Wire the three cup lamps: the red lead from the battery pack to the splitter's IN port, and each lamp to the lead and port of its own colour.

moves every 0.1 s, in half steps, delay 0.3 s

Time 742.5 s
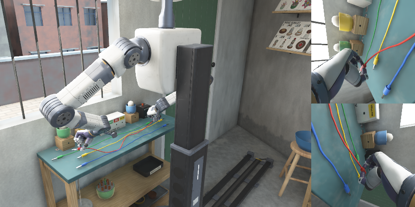C519 R505659635527579555410500543003t517534606i518558608m506545562r490542556l478542551e581585630 L405659530448580470546498411003t519467607i518443608m506455562r490458556l478458551e414575456

R502496522497464501500t500505497i501493496 L553494576500538496500e492512539
R502498520498464499500 L558500577500540496500e493516544
R503498523500464500500i501493496 L561504579500540496500t499493496r500499500e495520550
R503502523500464500500 L563506580500540496500e498522552
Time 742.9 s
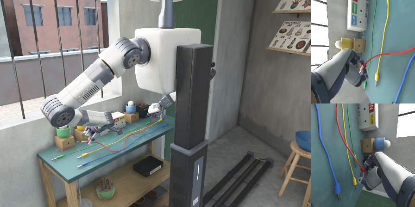C519 R504657640512579560402500520003t517534606i518558608m506545562r490542556l478542551e585576636 L414657544444581485521497402003t519467607i518443608m506455562r490458556l478458551e413577461

R505502524499464502500t500506496 L565506581502538497500t499492495e500520557
R504504521499464502500t500505497 L565506581502538497500i502509495e499518562
R504504521499462502500t500506497i502492495 L565508581500540496500
R503506523498464499500t500505497i501493495 L562506581500540496500
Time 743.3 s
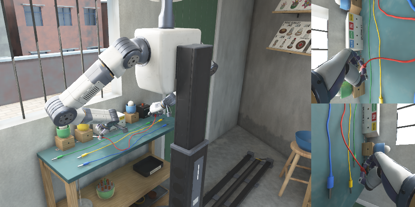C519 R504657644498579561400501496003t517534606i518558608m506545562r490543556l478542551e589567640 L426657561444583501494497400003t518467607i518442608m506455562r490457556l478458551e412580470

R502506524500464500500t500506497i502492495 L563506580500538496500t500490495i502511494
R502506524499464502500t500505497i501493496 L563506580500538496500t501489494i502512493e497504579
R503508523499464502500t500506497i502492496 L558506577500538496500t501487493i502514492
R500506521498472499500t500505497i501493496 L539506564499530497500t502485492i503515490
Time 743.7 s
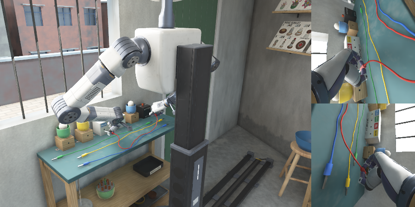C519 R504658648483579558404500471003t517534606i518558608m506545562r490543556l478542551e592561642 L439659577448584515468498405003t517466606i519442608m506455562r490457556l478458551e412584483

R500506516498480499500e507506492 L521506544499520497500t502484491i503517489
R497504514500484500500e497502501 L508506530501514498500
R498504512500484500500 L506504529501514498500t502488493i503513491
R493504512500484500500 L506506529501514498500t502493496i502509494r500500499l500500499
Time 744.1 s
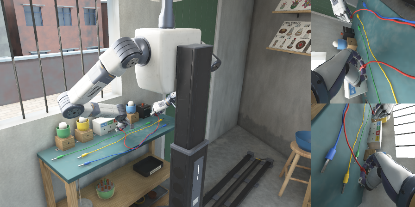C519 R504659652470579553413500451003t517534606i519558608m506545562r490543556l478542551e594560641 L449660592454585526448498415003t516466606i519442609m506455562r490457556l478458551e412584498

R491508520500482500500 L502510533499514497500
R486510524500478500500e449480537 L498512536499514497500t501493496i502508495
R482510527498476499500 L493510540501516498500t501492495i502509494l500500501
R477514528498476499500 L492512542501518498500t500493496i501508495
